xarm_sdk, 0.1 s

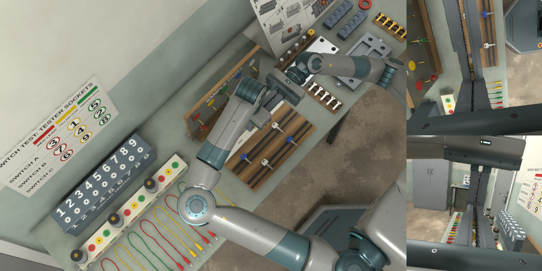R 569 53 355, 0 100 -1, 100 0 0, 6. L 569 79 323, 0 0 -100, -100 0 0, 1. Base. Camera 185 508 1813, 30 -19 -94, -71 -70 -8
right.set_servo_cartesian([568.5, 53.3, 355.0, -160.6, -89.7, 70.6])
right.set_gripper_position(39)
left.set_servo_cartesian([568.9, 78.9, 322.7, 180.0, 0.1, -90.2])
left.set_gripper_position(7)
base.move(0.0, 0.0, 0.0)

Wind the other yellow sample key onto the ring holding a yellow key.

right.set_servo_cartesian([568.1, 54.3, 352.0, -143.3, -89.8, 53.3])
right.set_gripper_position(0)
left.set_servo_cartesian([568.8, 78.3, 323.1, 180.0, 0.0, -90.2])
left.set_gripper_position(1)
